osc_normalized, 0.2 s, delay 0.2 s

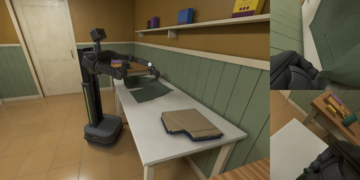R 242 231 94, 2 -2 -100, -45 89 -3, 0, tips 11 30 104, 18 41 105, 4 42 107, -11 39 103, -24 40 92. L 646 424 49, 25 22 -94, -75 66 -5, 0, tips 15 -35 104, 18 -47 106, 4 -40 106, -10 -38 103, -24 -40 92. Base. Camera 845 -1162 575, -28 87 -41, 95 31 -1

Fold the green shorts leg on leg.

[0.066, -0.089, 0.123, 0.000, 0.000, 0.000, 1.00, 0.000, 0.000, 0.000, 0.000, 0.000, 0.000, 0.000, 0.000, 0.000, 0.000, 0.000, 0.000, 0.000, 0.000, 0.000, 0.025, -0.026, 0.057, 0.016, -0.001, -0.006, 1.00, 0.000, 0.000, 0.000, 0.000, 0.000, 0.000, 0.000, 0.000, 0.000, 0.000, 0.000, 0.000, 0.000, 0.000, 0.000, 0.000, 0.000, 0.000]
